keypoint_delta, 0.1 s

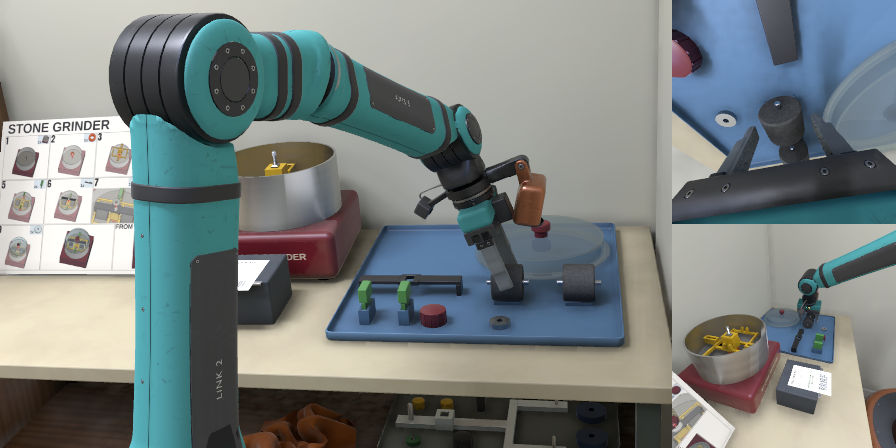R 200 557 1266, 33 94 -9, 26 1 97, 74. Camera 1369, -4 34 94, 99 11 0

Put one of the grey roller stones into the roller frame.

R500510500501501500501501500
